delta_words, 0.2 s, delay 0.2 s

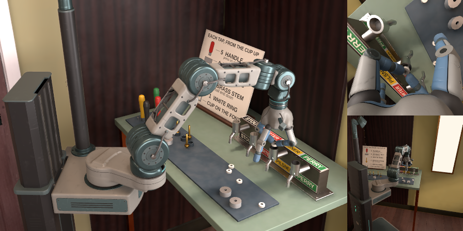R 328 887 1444, 0 100 0, -69 0 73, 11, tips 0 -15 127, 99 0 155, 0 15 127, -99 0 155. Base. Camera 1011, -1 46 89, 100 2 0

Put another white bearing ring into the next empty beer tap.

R left 1 down 4 tipaway 0 close 4t500501499i505500497m500498499r494500497 B500500500
